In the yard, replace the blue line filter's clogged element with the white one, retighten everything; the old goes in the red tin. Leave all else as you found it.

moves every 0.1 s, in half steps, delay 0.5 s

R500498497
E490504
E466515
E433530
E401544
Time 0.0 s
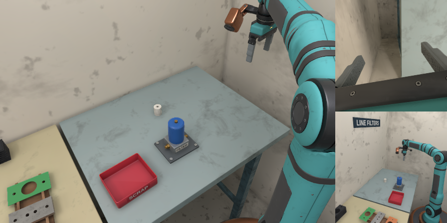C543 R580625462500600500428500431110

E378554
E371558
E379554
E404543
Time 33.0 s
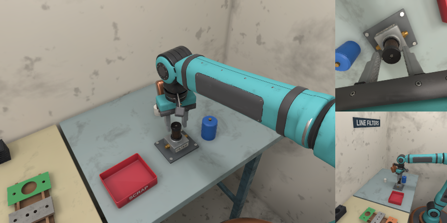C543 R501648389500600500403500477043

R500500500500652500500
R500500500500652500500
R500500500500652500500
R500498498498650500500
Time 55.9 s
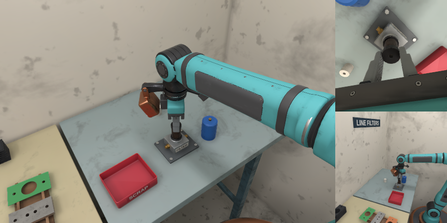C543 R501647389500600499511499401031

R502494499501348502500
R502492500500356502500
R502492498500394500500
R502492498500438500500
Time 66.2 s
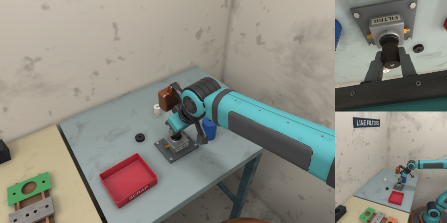C543 R500650390470589536423500436029

R407532409499464501500
R397552399499460501500
R395560396499460501500
R395562395498460501500
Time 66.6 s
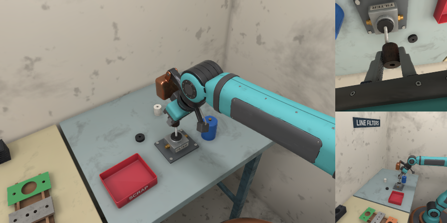C543 R498639389470589535425500434029

R396564398498460501500
R401560402498464501500
R418552416498470501500
R436540434498476501500
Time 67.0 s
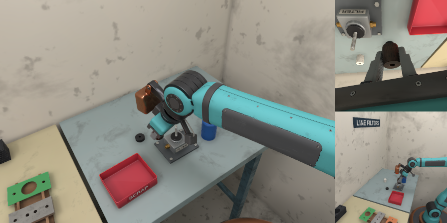C543 R484643375464589529438501421029

R460526457
hold
hold
hold
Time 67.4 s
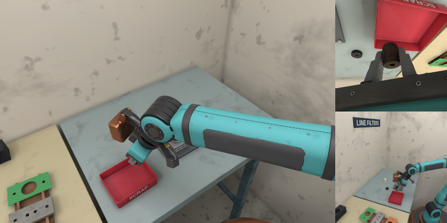C543 R466653358459589520457501410029

hold
hold
R502514499
R502530499
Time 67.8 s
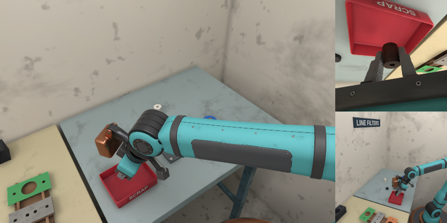C543 R461656353457589517463500407029

R500546500
R500552500
R500550500
R502542499
R502528499
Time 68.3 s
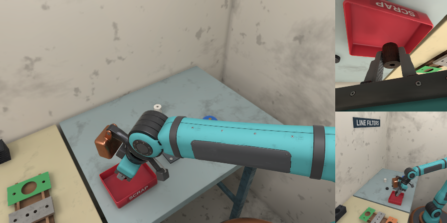C543 R461657353457589517463500407029

hold
hold
hold
R501504497500500500518
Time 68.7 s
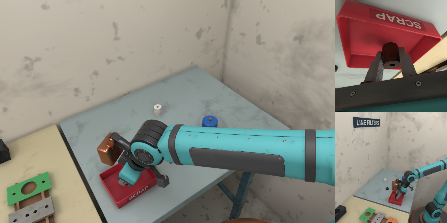C543 R461666353457589517463500407029

hold
hold
R500500500
R502494499
R507470497
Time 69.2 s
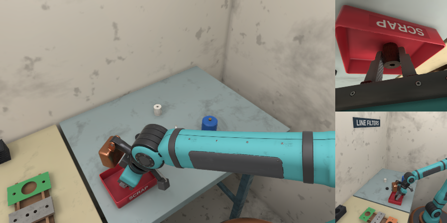C543 R461667353457589517463500407029

R515440494
R521408498500502500500
R524394512500506500500
R528414553500516500500
